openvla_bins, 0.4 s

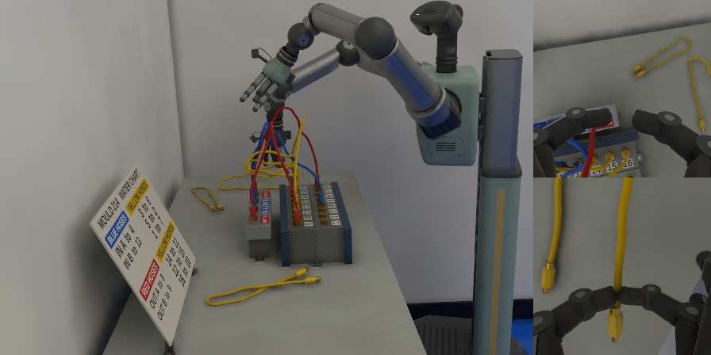R 40 -40 2366, 6 95 30, -29 -27 92, 0, tips 0 -14 130, 23 77 146, 0 3 131, -23 77 145. L -29 -228 1912, -54 75 37, 26 -27 93, 17, tips 0 18 129, 23 -103 129, 0 -17 131, -23 -102 129. Base. Camera 726, -5 -95 -30

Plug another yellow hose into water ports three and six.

131 127 152 126 111 122 1 128 126 129 128 127 128 128 131 131 128 127 129 148 145 197 112 145 82 36 128 128 128 128 128 128 128 128 128 128 128 128 128 128 128
